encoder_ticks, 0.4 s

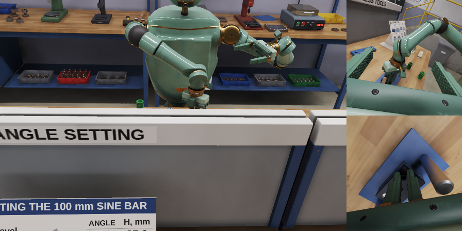R joints 116 0 -122 84 134 -73 130, 478 21 73, 0 0 -100, 60 80 0, 12. L joints 24 65 8 123 -63 61 -51, 423 225 351, 32 -94 -7, -93 -33 13, 110. Torso joints 309. Base. Camera 1631 -188 806, -84 8 -53, 7 100 4
3364,2054,659,3002,3572,1220,3524,12,2318,2788,2140,3449,1331,2744,1473,110,309,0,0,2048

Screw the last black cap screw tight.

3381,2044,636,3004,3586,1242,3597,0,2319,2788,2138,3450,1331,2743,1474,110,309,0,0,2048
